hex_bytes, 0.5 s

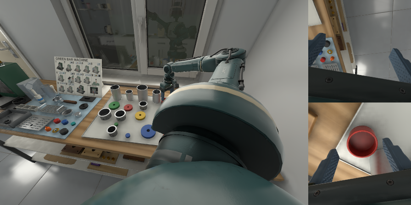R 93 442 594, 0 100 1, -77 1 -63, 76. L -405 166 114, 0 100 0, -50 0 -87, 110. Base. Head -60 40. Camera 518, 0 64 77, 100 0 0

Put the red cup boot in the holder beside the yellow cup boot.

7D881686B8008008004FF800800800800800800000800800800800800
